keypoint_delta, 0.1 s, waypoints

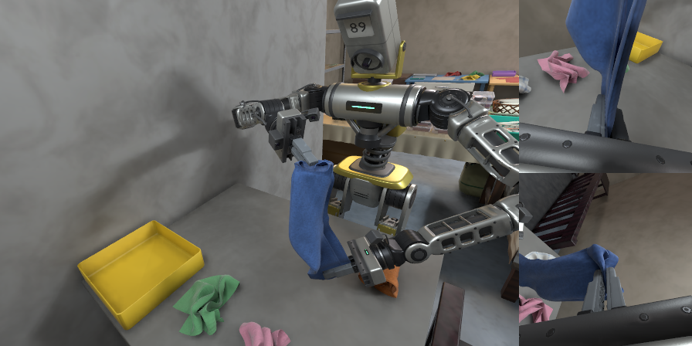R 84 221 461, 34 31 -89, 9 -95 -29, 6. L 128 528 455, -94 34 1, 2 4 100, 4. Base. Camera 637, -4 45 89, 100 8 0

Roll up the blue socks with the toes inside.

R501499503497497499495506501 L500500501498497495501503504 B500500500
